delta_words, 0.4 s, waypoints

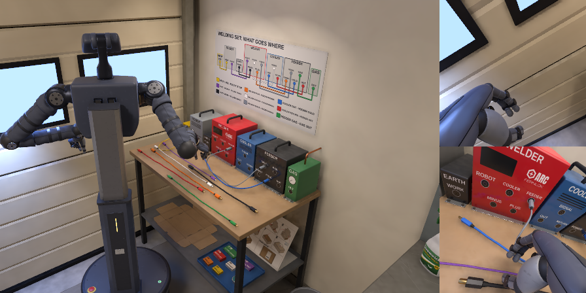R -92 1023 1929, -16 97 17, 91 8 40, 27, tips 15 26 124, 23 68 126, 6 68 125, -10 40 66, -22 39 60. L -768 952 1852, 8 98 18, 65 9 -76, 23, tips 15 -27 125, 24 -66 126, 7 -66 125, -10 -40 66, -22 -40 59. Base. Camera 1938, 1 44 90, 100 -3 0

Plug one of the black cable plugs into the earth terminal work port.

R left 27 down 12 near 6 tipaway 3 ccw 15 tipright 3 close 1t500500500i500500500m500500500r500500500l500500500 L right 0 open 1t500500500i500500500r500500500l500500500 B500500500
